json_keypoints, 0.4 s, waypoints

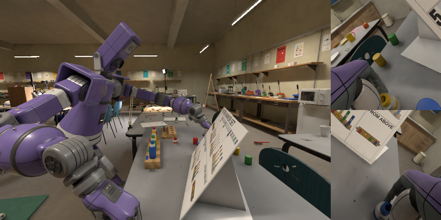R 422 -530 848, 0 0 -100, 100 -3 0, 18, tips 15 24 124, 15 72 125, 6 43 74, -10 40 66. L 692 68 848, 0 0 -100, -93 38 0, 20, tips 15 -22 124, 15 -70 125, 7 -43 74, -10 -40 66. Base. Camera 568 -798 1181, -16 97 -15, 99 16 -1
{"right": {"points": [422.4, -530.4, 968.3, 403.2, -529.7, 848.3, 441.7, -530.9, 848.4], "thumb": [14.8, 23.8, 124.4], "index": [15.4, 71.5, 125.1], "middle": [5.9, 43.0, 74.0], "ring": [-10.4, 40.0, 65.7]}, "left": {"points": [692.1, 67.7, 968.4, 673.7, 75.4, 848.4, 710.7, 60.4, 848.4], "thumb": [15.5, -21.9, 124.1], "index": [15.2, -70.4, 125.3], "middle": [6.7, -43.2, 74.1], "ring": [-10.1, -40.0, 65.8]}, "base": [0.0, 0.0, 0.000]}

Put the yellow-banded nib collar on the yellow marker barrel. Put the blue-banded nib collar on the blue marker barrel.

{"right": {"points": [422.3, -530.3, 968.5, 406.6, -529.7, 848.5, 438.2, -530.7, 848.6], "thumb": [14.8, 28.9, 124.5], "index": [14.4, 66.9, 125.1], "middle": [5.8, 43.3, 73.6], "ring": [-10.0, 40.4, 65.1]}, "left": {"points": [692.0, 67.8, 968.5, 676.3, 74.3, 848.5, 707.8, 61.6, 848.5], "thumb": [15.5, -25.7, 124.1], "index": [15.3, -65.3, 125.3], "middle": [6.6, -43.2, 74.2], "ring": [-10.1, -40.2, 65.2]}, "base": [-0.2, 0.1, 0.000]}
